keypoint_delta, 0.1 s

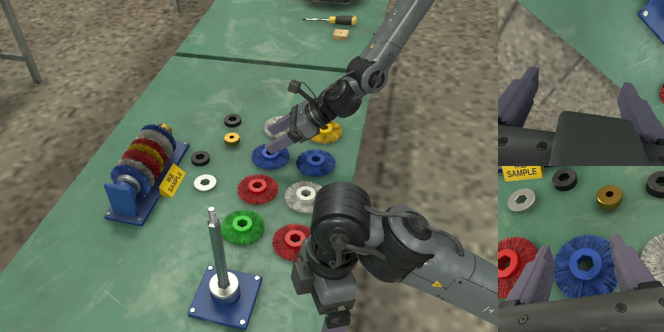R 12 783 959, -79 60 10, 13 0 99, 64. L 61 661 391, -12 99 -3, -23 0 97, 94. Base. Camera 850, -4 67 74, 100 6 0

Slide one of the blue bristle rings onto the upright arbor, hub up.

R498508500 L500500500
